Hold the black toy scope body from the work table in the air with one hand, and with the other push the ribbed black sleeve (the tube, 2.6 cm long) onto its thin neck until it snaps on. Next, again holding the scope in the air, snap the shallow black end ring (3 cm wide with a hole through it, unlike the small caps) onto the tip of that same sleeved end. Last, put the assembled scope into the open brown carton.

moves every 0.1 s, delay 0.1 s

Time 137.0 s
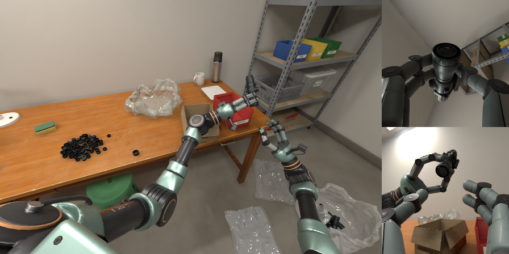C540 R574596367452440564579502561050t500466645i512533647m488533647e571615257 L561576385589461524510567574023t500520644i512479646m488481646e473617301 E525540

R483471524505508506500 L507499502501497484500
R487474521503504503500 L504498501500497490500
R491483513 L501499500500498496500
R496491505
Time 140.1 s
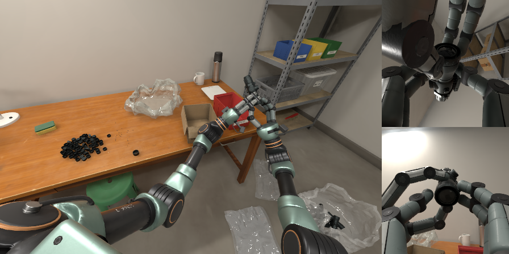C540 R566580381465432564591491540032t500475645i512524647m488524647e564606268 L563575386577443528520563575023t500520644i512479646m488481646e478615300 E525540

Rt500504500i500499500m500495500
Rt500501500i500499500m500499500
Rt500513495i500488496m500489496
Rt500526488i500478491m500479492
Ri500478492
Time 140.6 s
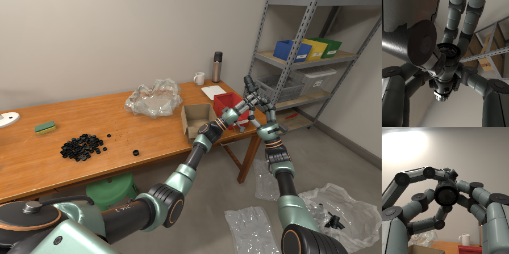C540 R566579382465432564591491540026t500478645i512522646m488521646e564606268 L563576386577443528520563575023t500520644i512479646m488481646e478615300 E525540

Rt500525489
Rt500526488i500477492m500479492
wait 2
Ri500477491m500478492 Lt500481492i500516495m500514495
Lt500501500i500501500m500501500
Rt500529486i500475490m500476490 Lt500502500i500499500m500499500
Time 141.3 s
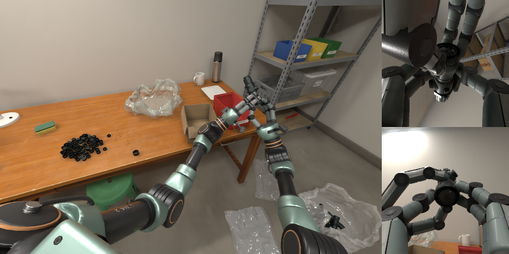C540 R566579382465432564591491540025t500479644i512522646m488521646e564606268 L563576386577443528520563575024t500520644i512478646m488481646e478615300 E525540

Rt500532483i500472488m500474489 Lt500503500i500498500m500498500
Rt500533482i500470487m500472488 Lt500503500i500497500m500497500
Lt500507500i500494499m500492500
Lt500508501i500495500m500491500
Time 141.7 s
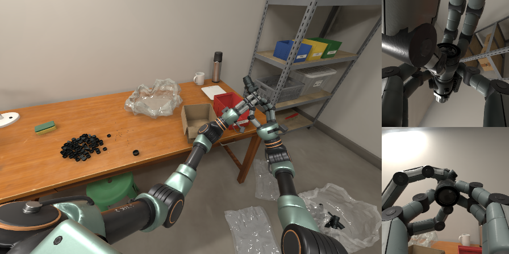C540 R566579382465432564591491540025t500480644i512522646m488521646e564606268 L563575386577443528520563575030t500524644i512475647m488478646e478615300 E525540

Lt500509501m500493500
Lt500507501m500497500
Lt500505501
Lt500500501
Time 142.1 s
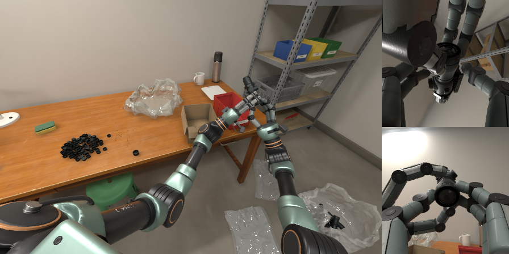C540 R566580381465432564591491540025t500480644i512522646m488521646e564606268 L563575386577443528520563575046t500534646i512471647m488470646e478615300 E525540

Lt500497500
L492503498
L478509496
L463514497497501500500
L454513502492501500500
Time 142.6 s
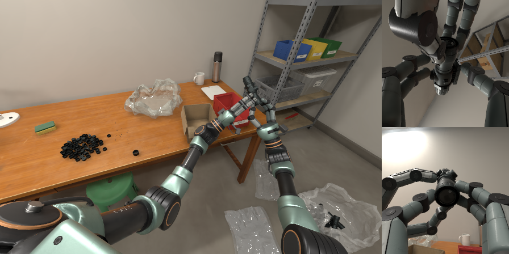C540 R566580381465432564591491540025t500480644i512522646m488521646e564606268 L557578385577443528520564574044t500531646i512471647m488470646e475617299 E525540

L451511507486501500500
L453508511483502499500
L456507512481502499500
L456508513480502500500
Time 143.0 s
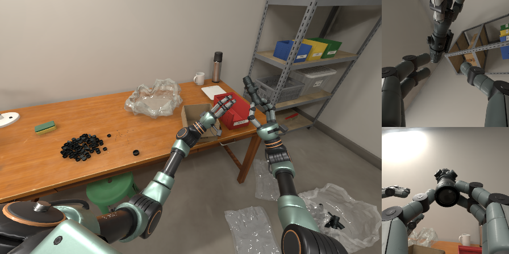C540 R566579382465432564591491540025t500480644i512522646m488521646e564606268 L538583390578450537522577560044t500531646i512471647m488470646e461624296 E525540

L456509511480501500500
L456510509480501500500
L456512507480501500500
L454513507480502500500
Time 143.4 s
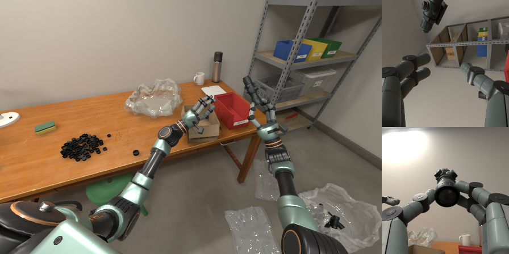C540 R566580382465432564591491540025t500480644i512522646m488521646e564606268 L520588395580463548521591535044t500531646i512471647m488470646e444626295 E525540

L455513505480502500500
L454515504480501500500
L454516503480501500500
L453517502480501500500
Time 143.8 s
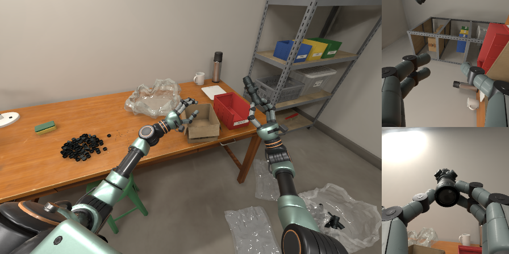C540 R566580382465432564591491540025t500480644i512522646m488521646e565606268 L501595398581478555521597507044t500531646i512471647m488470646e423623295 E525540

L454518500480501500500
L454520499480502500500
L455520497480502500500
L456520496480501500500
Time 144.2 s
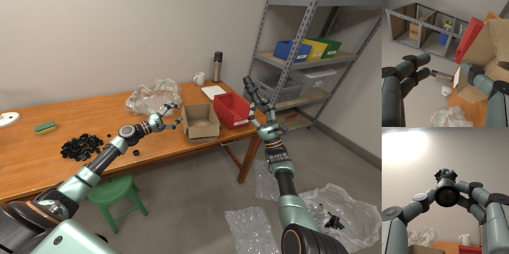C540 R566579382465432564591491540025t500480644i512522646m488521646e565606269 L482603399582495556521595479044t500531646i512471647m488470646e402612294 E525540

L456521495480501501500
L456521494481502501500
L456521493481502500500
L457522491480501500500
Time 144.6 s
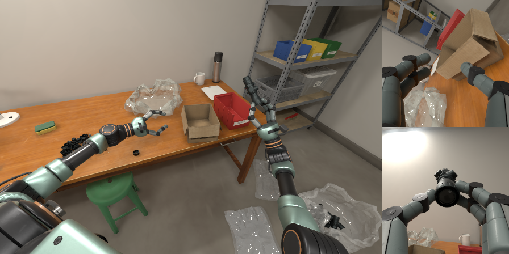C540 R566579382465432564591491540025t500480644i512522646m488521646e565606269 L464613397584512554519586452044t500531646i512471647m488470646e387597292 E525540

L458522489480501501500
L460522488481502501500
L461522487481502500500
L462522485480502500500
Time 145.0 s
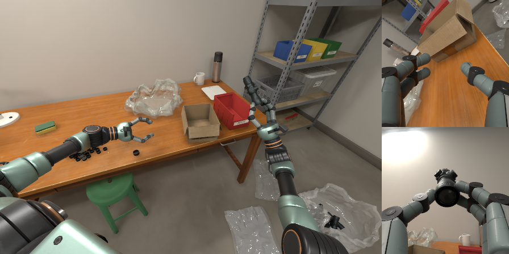C540 R566579382465432564591491540025t500480644i512522646m488521646e565606269 L447623393584527547517569430044t500531646i512471647m488470646e379584292 E525540

L463522483480501501500
L463523482480501501500
L466522481480502501500
L469521480480502500500
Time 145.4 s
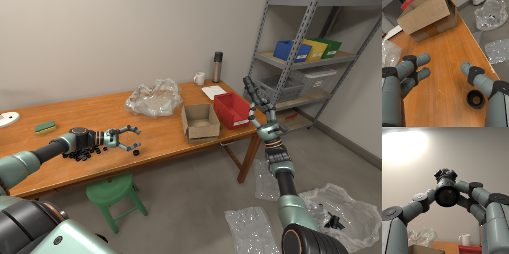C540 R566579382465432564591491540025t500480644i512522646m488521646e565606269 L430634386585540534515543411044t500531646i512471647m488470646e378581292 E525540

L474518482483501501500
L482513486488501501500
L490506490493501501500
L497501495497501500500
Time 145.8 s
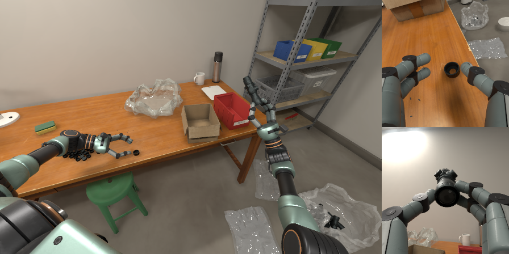C540 R566579382465432564591491540025t500480644i512522646m488521646e565606269 L422641381585546525513527405044t500531646i512471647m488470646e379584292 E525540

hold
hold
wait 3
L502497499
hold
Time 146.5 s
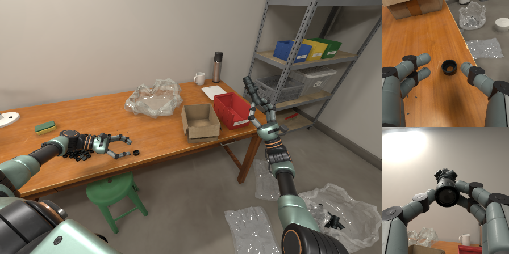C540 R566580382465432564591491540025t500480644i512522646m488521646e565606269 L421641380585547523513525404044t500531646i512471647m488470646e380585293 E525540

hold
hold
L510511498500499500500
L518523498
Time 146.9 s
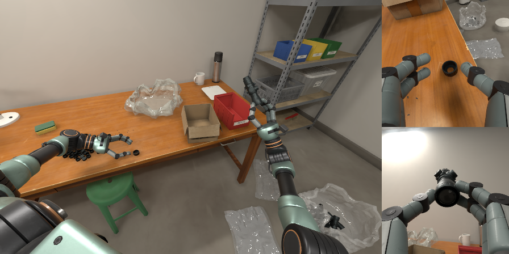C540 R566580382465432564591491540025t500480644i512522646m488521646e565606269 L422641381585547524513525404044t500531646i512471647m488470646e380584293 E525540

L517523499
L510514500
L505505500
hold
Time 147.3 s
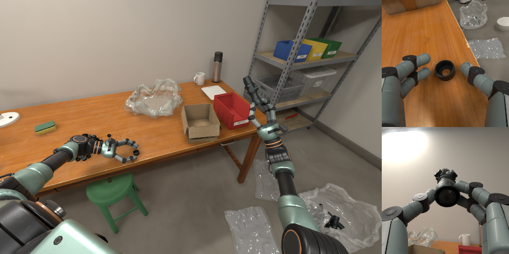C540 R566580382465432564591491540025t500480644i512522646m488521646e565606268 L428649381585546524514525404043t500531645i512471647m488470646e384593292 E525540

Rt500532483i500470486m500472487
hold
Lt500502500i500490500m500509500
Lt500484500i500488500m500514500
Lt500480500
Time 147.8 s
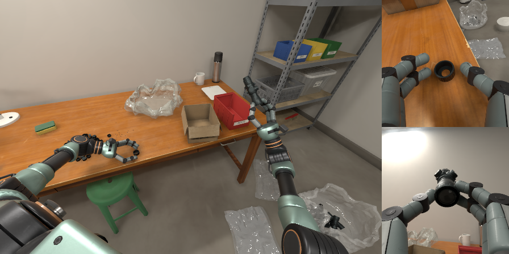C540 R566580382465432564591491540025t500479644i512522646m488521646e565606269 L428650381585547524514525404041t500528646i512464647m488476646e385594293 E525540

hold
L500498498m500508500
Lm500515497
Lm500518496
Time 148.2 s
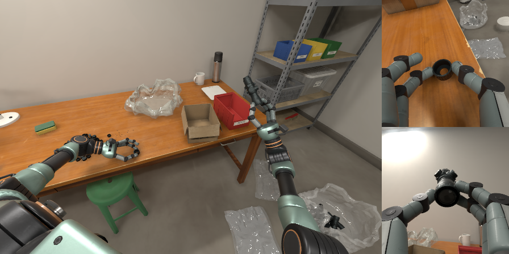C540 R566579382465432564591491540025t500479644i512522646m488521646e565606269 L428650381585547524514525404033t500517647i512459647m488475649e385594292 E525540

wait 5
L500499498
hold
hold
R506498496500500504500 L496484498
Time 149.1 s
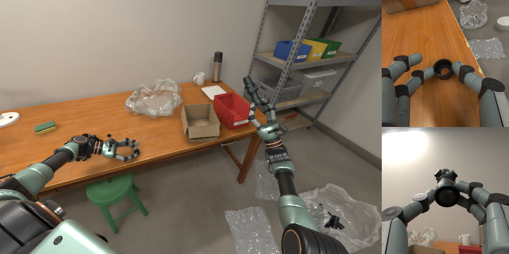C540 R566580382465432564591491540025t500479644i512522646m488521646e565606269 L428650381585547524514525404033t500518648i512459647m488477649e385593292 E525540

R511498493499500509500 L495469498501500501500
R514499491498499511500 L504458503506499502500
R514499491498499511500 L517457508511499502500
R510499494 L530464513515499503500
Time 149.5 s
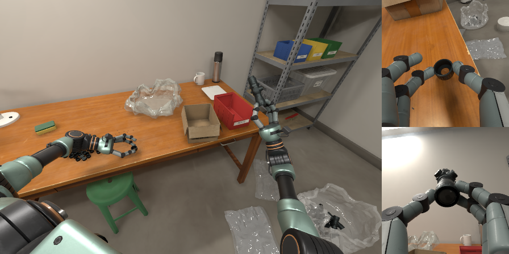C540 R570579380471430565591500541025t500479644i512522646m488521646e564608266 L427640381584547526514528405033t500519648i512459647m488478649e379582292 E525540

R504499498499500503500 L538471517518498504500
L542475518519498504500
R500498498 L543476516519498505500
L544476515520498504500
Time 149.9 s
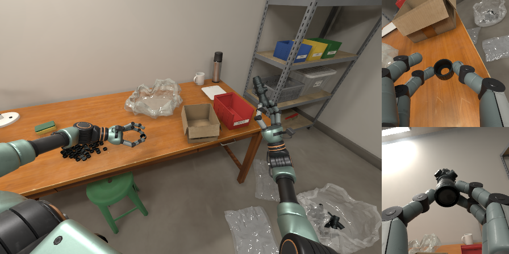C540 R572580379475429566591507541025t500479644i512522646m488521646e563610265 L441628388581544538513550414033t500519648i512459647m488478649e376570295 E525540

L544475514520498504500
L544475513519498504500
L542477512518498504500
R500499499 L543477511518498504500
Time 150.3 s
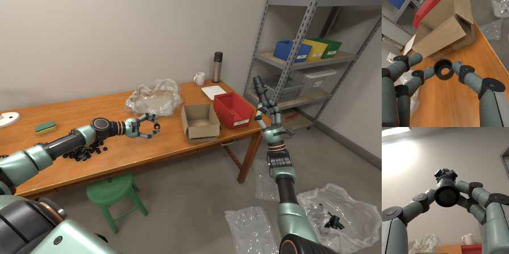C540 R572579379475429566591506541025t500479644i512522646m488521646e563610265 L459618395578537551512571431033t500519648i512459647m488478649e380583294 E525540

L543478510518498505500
L543477509518498505500
L544476509519498505500
L545476508520499505500
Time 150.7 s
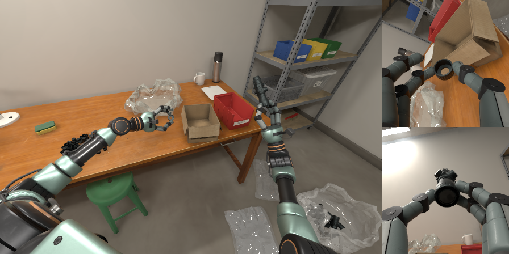C540 R572579379475429566591506541025t500479644i512522646m488521646e563610265 L477609400575527561509587451033t500519648i512459647m488478649e393602296 E525540

L545477507519499505500
L545477506519499505500
L544476505519498504500
L544476505520498504500
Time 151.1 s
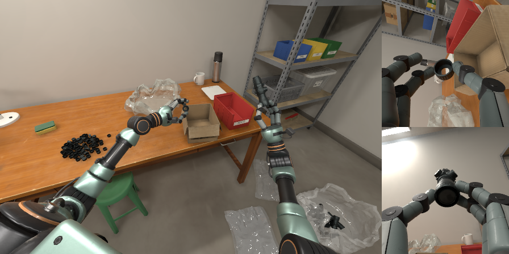C540 R572579379475429566591506541025t500479644i512522646m488521646e563610265 L495599403573514567503597477033t500519648i512459647m488478649e415617299 E525540

L544476504519499505500
L542477503519499505500
L542476502519499504500
L540477502519499504500
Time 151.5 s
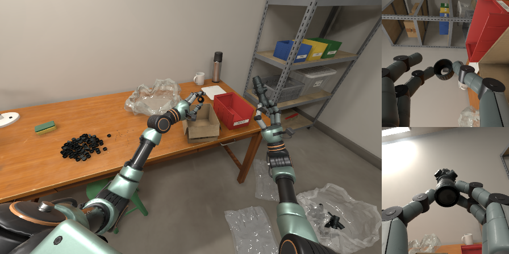C540 R572579379475429566591506541025t500479644i512522646m488521646e563610265 L513589406571499571498600504033t500519648i512459647m488478649e438623300 E525540

L540475501519499504500
L539475501519499504500
L536476500519499504500
L534476500519499505500
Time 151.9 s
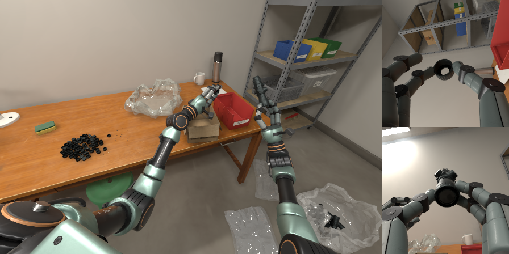C540 R572579379475429566591507541025t500479644i512522646m488521646e563610265 L529580407570484569492595531033t500519648i512459647m488478649e457622301 E525540

L532476500519499505500
L532475499520499504500
L530476498520499504500
L527476498519499504500
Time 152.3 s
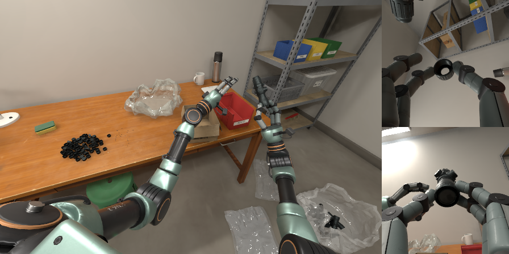C540 R572579379475429566591506541025t500479644i512522646m488521646e563610265 L543570407571469564487582555033t500519648i512459647m488478649e470617303 E525540

L526474498520499504500
L524474498520499504500
L521475497520499504500
L519484491517499504500
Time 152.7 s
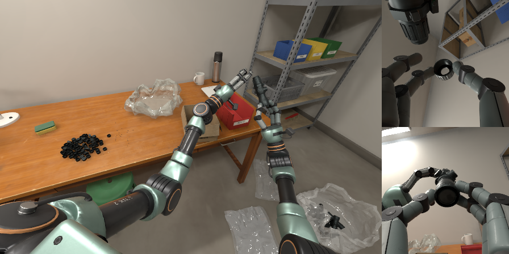C540 R572579379475429566591507541025t500479644i512522646m488521646e563610264 L554560406572456554482564575033t500519648i512459647m488478649e477610307 E525540

L517497484513499503500
L512505483508499502500
L507507486
L502505492
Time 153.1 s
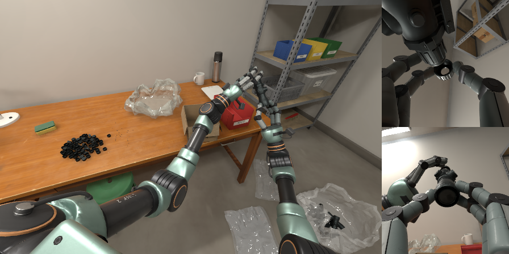C540 R572579379475429566591506541025t500479644i512522646m488521646e562610264 L561557402573450546479548585033t500519648i512459647m488478649e481608307 E525540

hold
hold
hold
Rt500532484i500469486 L500498498
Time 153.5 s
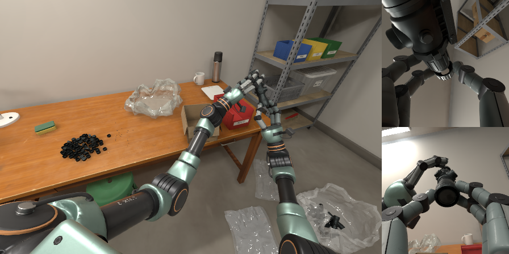C540 R572579379475429566591506541025t500479644i512522646m488521646e563610264 L562559400573450546478547586033t500519648i512459647m488478649e482609306 E525540

hold
L499500496499500499500
L499502495498500499500
L500502495
L500501496
L500501496
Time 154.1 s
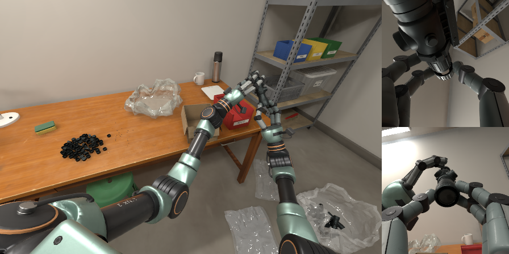C540 R572579379475429566591506541025t500479644i512522646m488521646e563610264 L562560399573450547479549585033t500519648i512459647m488478649e482610304 E525540

L500501496
L501501496
L501501496
L500502496
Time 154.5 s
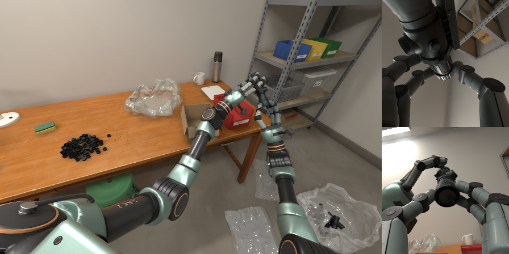C540 R572579379475429566591506541025t500479644i512522646m488521646e563610264 L563561398572450547479549585033t500519648i512459647m488478649e482611303 E525540

L500501496
L500500497
hold
hold
